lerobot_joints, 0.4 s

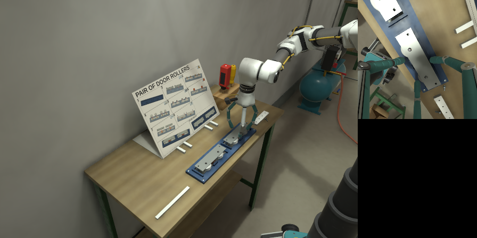R joints 50 57 -75 128 61 -89 157, 428 -220 60, 1 -1 -100, 4 -100 1, 64, tips 0 -38 200, 34 19 200, -33 19 199. Torso joints 481. Base. Camera 490 732 801, 18 -78 -60, -98 -21 -1
{"j1.pos": 50.4, "j2.pos": 57.0, "j3.pos": -74.5, "j4.pos": 128.4, "j5.pos": 61.3, "j6.pos": -89.2, "j7.pos": 156.6, "grip.pos": 37, "thumb_x.pos": 0.0, "thumb_y.pos": -38.2, "thumb_z.pos": 199.6, "index_x.pos": 33.6, "index_y.pos": 19.1, "index_z.pos": 200.0, "middle_x.pos": -33.1, "middle_y.pos": 18.9, "middle_z.pos": 199.4, "t1.pos": 481.2, "forward.pos": 0.0, "left.pos": 0.0, "turn_left.pos": 0.0}

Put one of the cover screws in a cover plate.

{"j1.pos": 47.9, "j2.pos": 69.7, "j3.pos": -75.6, "j4.pos": 133.6, "j5.pos": 56.9, "j6.pos": -80.6, "j7.pos": 133.3, "grip.pos": 18, "thumb_x.pos": 0.0, "thumb_y.pos": -20.1, "thumb_z.pos": 199.7, "index_x.pos": 18.4, "index_y.pos": 10.2, "index_z.pos": 199.2, "middle_x.pos": -18.8, "middle_y.pos": 10.5, "middle_z.pos": 199.5, "t1.pos": 481.2, "forward.pos": 0.0, "left.pos": 0.0, "turn_left.pos": 0.0}
